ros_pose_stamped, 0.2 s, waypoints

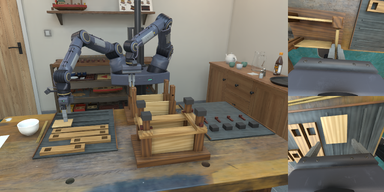R 555 -494 70, 0 0 -100, -100 0 0, 103. L 486 -117 211, 0 0 -100, 0 -100 0, 7. Base. Camera 1673 -254 562, -93 17 -34, 18 98 0
right_pose: {position: {x: 0.5550, y: -0.4935, z: 0.0701}, orientation: {x: -0.708, y: 0.706, z: -0.001, w: 0.001}}
right_gripper: {position: 0.1030}
left_pose: {position: {x: 0.4860, y: -0.1173, z: 0.2115}, orientation: {x: 1.000, y: 0.000, z: -0.002, w: 0.000}}
left_gripper: {position: 0.0070}
base: {forward: 0.0000, left: 0.0000, turn_left: 0.000}

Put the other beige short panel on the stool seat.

right_pose: {position: {x: 0.5545, y: -0.4933, z: 0.0497}, orientation: {x: -0.708, y: 0.706, z: -0.001, w: 0.001}}
left_pose: {position: {x: 0.4857, y: -0.1152, z: 0.2013}, orientation: {x: 1.000, y: 0.000, z: -0.002, w: 0.000}}
left_gripper: {position: 0.0003}
base: {forward: 0.0001, left: 0.0002, turn_left: 0.000}
